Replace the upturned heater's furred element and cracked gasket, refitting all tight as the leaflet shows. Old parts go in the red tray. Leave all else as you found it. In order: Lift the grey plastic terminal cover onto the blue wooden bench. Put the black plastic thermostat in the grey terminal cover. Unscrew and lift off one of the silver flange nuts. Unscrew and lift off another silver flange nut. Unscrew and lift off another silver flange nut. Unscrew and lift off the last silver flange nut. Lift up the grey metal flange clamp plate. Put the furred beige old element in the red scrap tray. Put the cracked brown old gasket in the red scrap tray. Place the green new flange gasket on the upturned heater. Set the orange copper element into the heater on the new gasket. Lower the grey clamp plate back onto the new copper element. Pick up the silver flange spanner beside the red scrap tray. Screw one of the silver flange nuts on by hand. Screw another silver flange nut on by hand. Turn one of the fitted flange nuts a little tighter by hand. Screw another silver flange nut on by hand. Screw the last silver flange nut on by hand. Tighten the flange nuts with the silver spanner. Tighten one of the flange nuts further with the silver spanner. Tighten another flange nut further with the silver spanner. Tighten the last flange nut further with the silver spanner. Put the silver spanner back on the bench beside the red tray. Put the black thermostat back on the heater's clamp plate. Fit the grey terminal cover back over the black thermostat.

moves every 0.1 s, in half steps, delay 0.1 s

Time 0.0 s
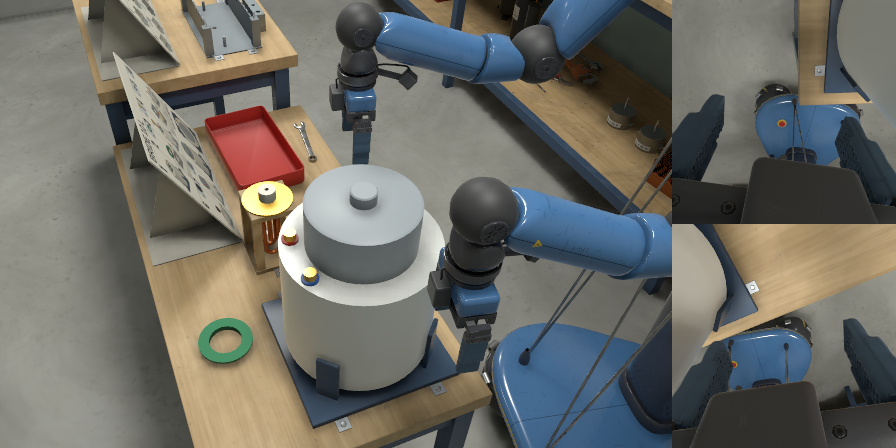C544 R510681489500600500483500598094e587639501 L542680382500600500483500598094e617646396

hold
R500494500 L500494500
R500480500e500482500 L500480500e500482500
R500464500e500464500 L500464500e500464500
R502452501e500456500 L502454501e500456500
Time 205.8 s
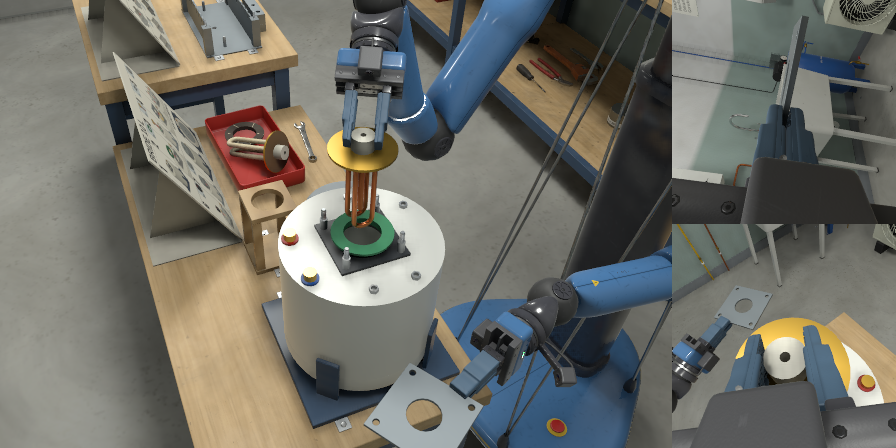C544 R511633426489550414401500512032e544677495 L543694369428500430501600500005e661692437

hold
hold
hold
hold
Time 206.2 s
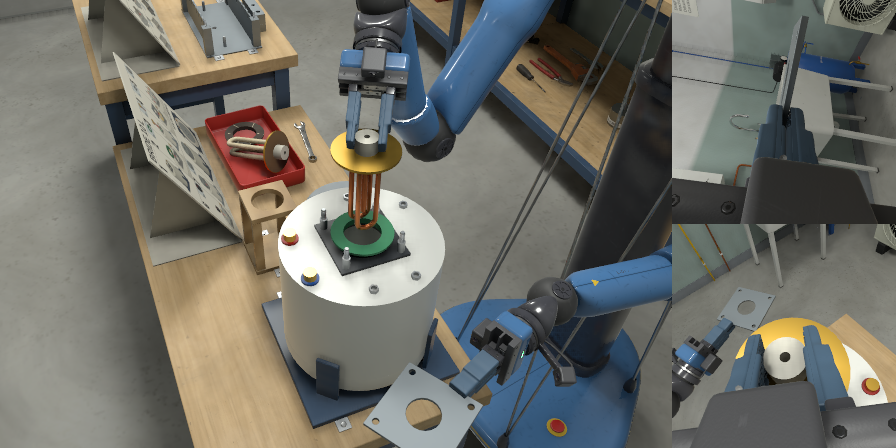C544 R511633426489550414401500512032e544677494 L543694369428500430501600500005e661692437

R504496500
hold
hold
hold
R500514504
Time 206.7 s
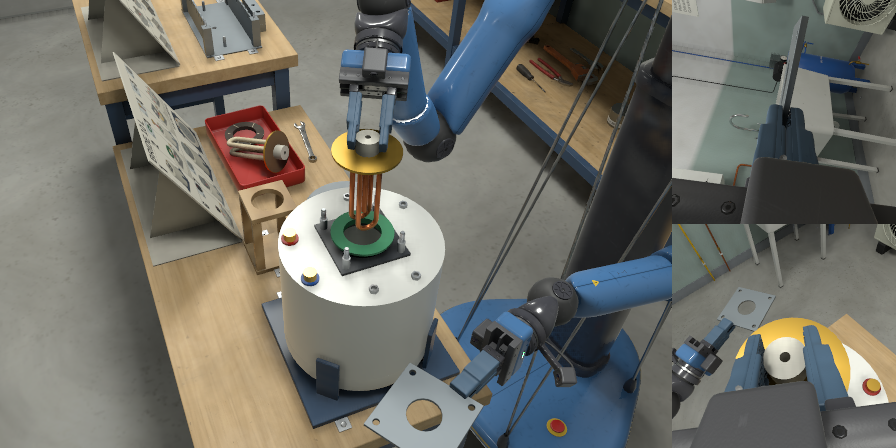C544 R512633426489550414401500512032e544677494 L543694369428500430501600500005e661692437

R500534504
R502544504
R502546504
R502558504
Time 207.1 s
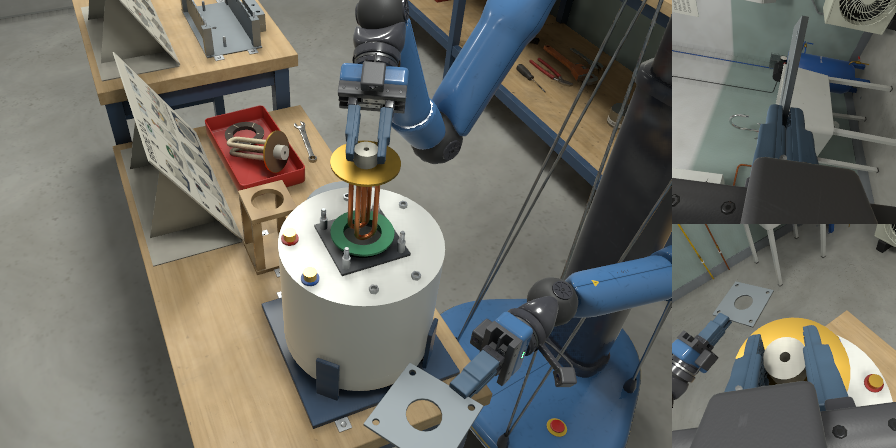C544 R511640426489550414401500512032e549681497 L543694369428500430501600500005e661692437

R502572502
R502580502
R502580502
R502578504
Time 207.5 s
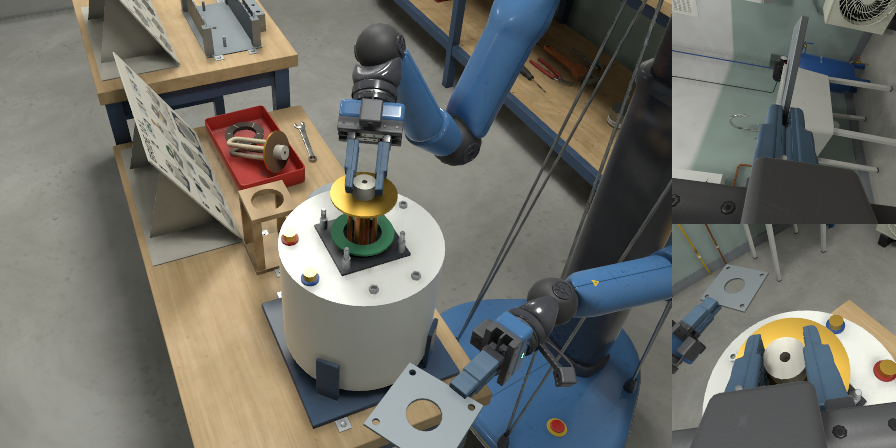C544 R511656426489550414401500512032e561688505 L543694369428500430501600500005e661692437

R502572504
R502542502
R502510502
hold
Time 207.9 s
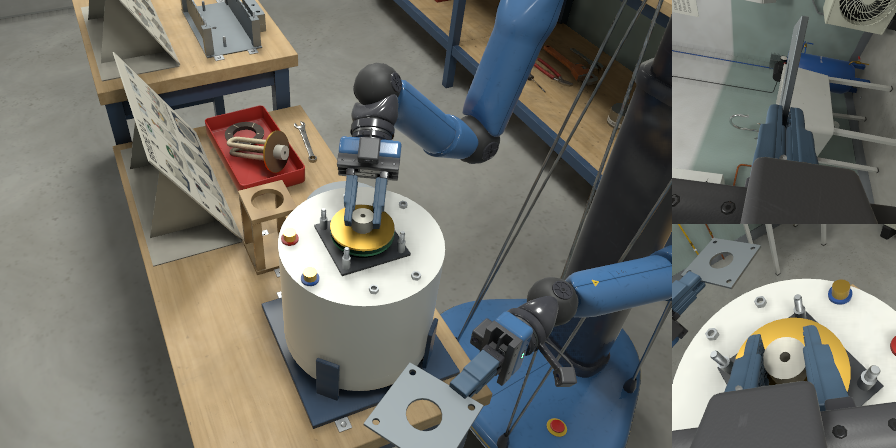C544 R511671426489550414401500512032e570691511 L543694369428500430501600500005e661692437

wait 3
R500496502
hold
hold
R502496502
hold
hold
R502500502
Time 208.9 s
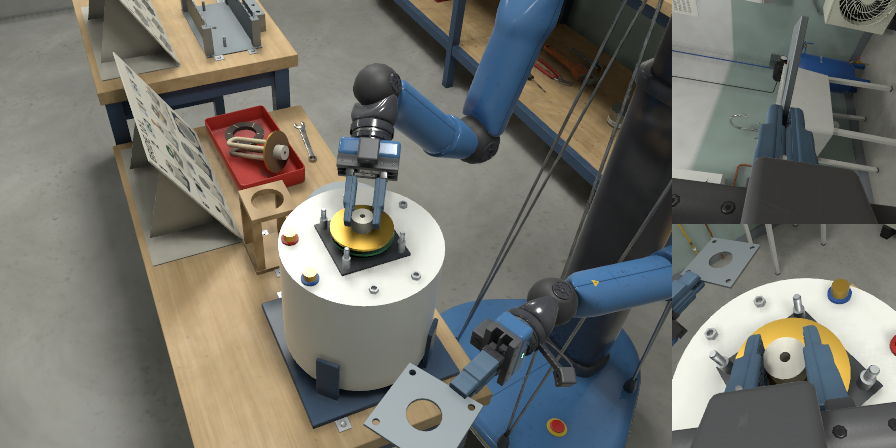C544 R511671427489550414401500512032e570691511 L543694369428500430501600500005e661692437

R502504502
R500506502
R502496502500500500500 L500498500
R500496502 L500498500
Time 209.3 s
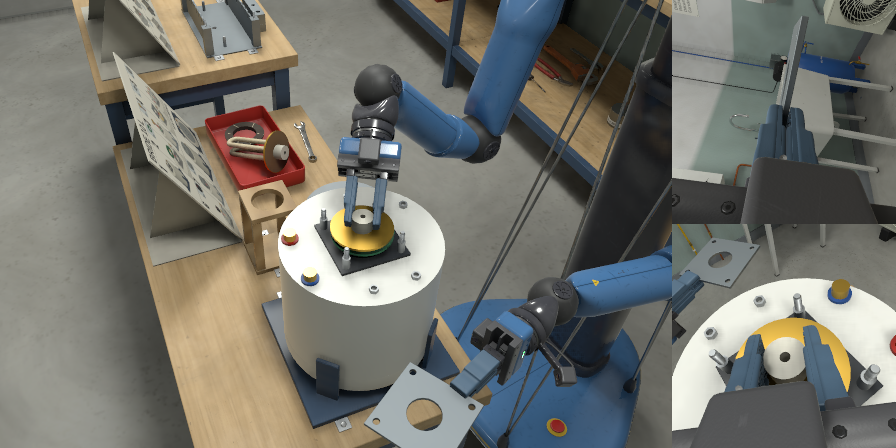C544 R511671427489550414401499512032e571691511 L543694369428500430501600500005e661692437

R500496500
hold
hold
hold
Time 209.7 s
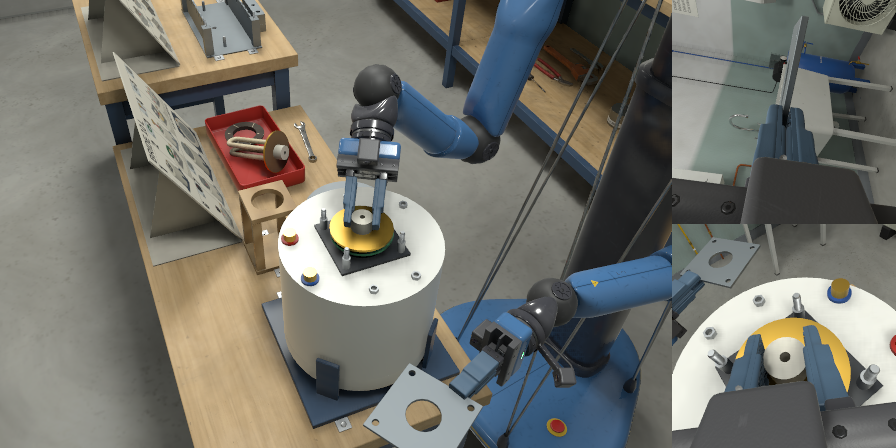C544 R511671427489550414401499512032e571691511 L543695369428500430501600500005e661693437

hold
R500500500
R500502500
R502504502
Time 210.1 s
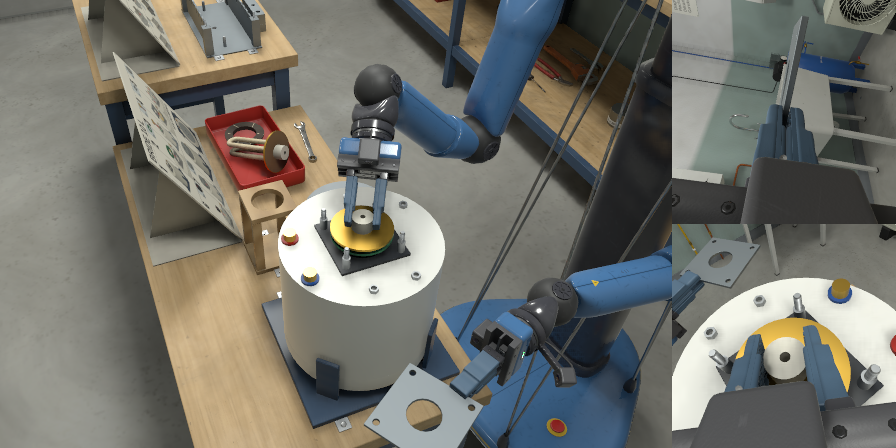C544 R511671426489550414401499512032e571691511 L543694369428500430501600500005e661692437

R502504502500500500500
R502502502
hold
hold
